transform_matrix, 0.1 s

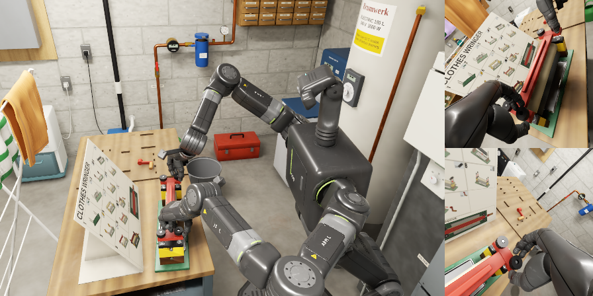R 490 -147 157, 0 0 -100, 47 -88 0, 30, tips 15 24 124, 24 69 125, 7 70 125, -10 42 60, -22 40 55. L 482 123 156, 0 0 -100, -78 63 0, 28, tips 16 -25 124, 24 -69 126, 6 -68 125, -10 -42 57, -22 -41 52. Base. Camera 443 807 881, -10 -84 -54, -99 10 3
right matrix: 0.885 0.466 -0.004 0.490 0.466 -0.885 -0.002 -0.147 -0.004 -0.001 -1.000 0.157; gripper: 0.030; thumb: 0.015 0.024 0.124; index: 0.024 0.069 0.125; middle: 0.007 0.070 0.125; ring: -0.010 0.042 0.060; little: -0.022 0.040 0.055
left matrix: -0.630 -0.776 -0.002 0.482 -0.776 0.630 0.002 0.123 0.000 0.002 -1.000 0.156; gripper: 0.028; thumb: 0.016 -0.025 0.124; index: 0.024 -0.069 0.126; middle: 0.006 -0.068 0.125; ring: -0.010 -0.042 0.057; little: -0.022 -0.041 0.052
base: 0.000 0.000 0.000

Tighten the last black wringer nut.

right matrix: 0.637 0.771 -0.004 0.490 0.771 -0.637 -0.005 -0.148 -0.006 0.000 -1.000 0.157; gripper: 0.031; index: 0.023 0.069 0.125; middle: 0.007 0.070 0.126; ring: -0.010 0.040 0.064; little: -0.021 0.039 0.058
left matrix: -0.273 -0.962 -0.005 0.482 -0.962 0.273 0.001 0.122 0.001 0.005 -1.000 0.156; index: 0.024 -0.068 0.126; middle: 0.006 -0.069 0.125; ring: -0.010 -0.040 0.061; little: -0.021 -0.040 0.055
